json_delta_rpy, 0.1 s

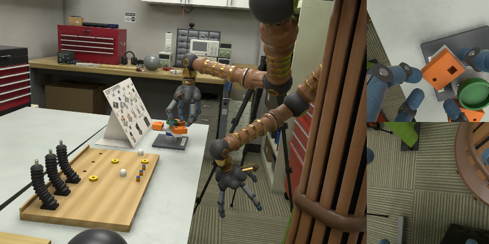R 360 16 620, 5 -52 -85, -13 84 -52, 195, tips 0 -110 179, 109 0 179, 0 109 179, -109 0 179. L 681 116 874, 0 0 -100, 13 99 0, 72, tips 0 70 178, 25 0 178, 0 -21 178, -50 -1 178. Base. Camera -601 907 1311, 82 -50 -28, -50 -86 7

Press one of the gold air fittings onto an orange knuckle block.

{"left": {"position": {"x": -0.3, "y": 0.4, "z": 1.2}}}
